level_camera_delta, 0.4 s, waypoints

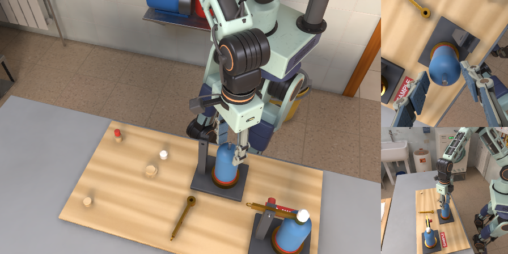R 93 663 458, 1 100 0, -48 0 88, 56. Camera 1687, 0 79 61, 100 0 0

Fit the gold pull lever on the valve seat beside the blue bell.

R485447469500483500474
